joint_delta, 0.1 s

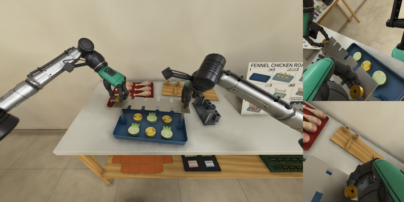R joints 68 46 -55 123 43 -101 71, 488 -146 186, 0 1 -100, 98 -22 0, 23, tips 15 27 125, 25 65 125, 6 65 125, -10 43 55, -22 42 51. L joints 80 39 -60 75 110 -96 -74, 519 152 186, 0 -2 -100, 36 93 -1, 22, tips 17 -27 125, 24 -63 126, 6 -65 126, -10 -43 56, -22 -42 51. Torso joints 257. Base. Head 0 34. Camera 138 0 498, 76 0 -65, 0 -100 0

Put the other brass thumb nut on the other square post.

R473570539498613667248503t501498500i500502500m500502500r500500500l501500500 L464586516635444649746504t499502500i500497500m500498500r500500500l500500500 B500500500 E499500
